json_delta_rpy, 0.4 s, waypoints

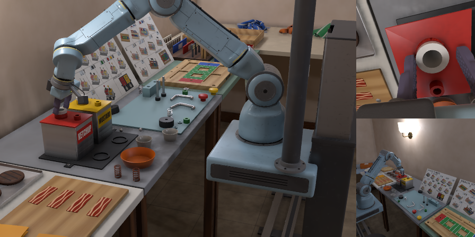R 659 257 150, 31 0 -95, -1 -100 0, 48. Base. Camera -178 1432 688, 32 -87 -38, -94 -34 -1

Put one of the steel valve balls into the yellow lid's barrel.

{"arm": {"position": {"x": -10.9, "y": -9.9, "z": 15.6}, "rotation": {"roll": -0.2, "pitch": 0.1, "yaw": 2.7}}, "base": {"forward": 0.0, "left": -0.1, "turn_left": 0.0}}
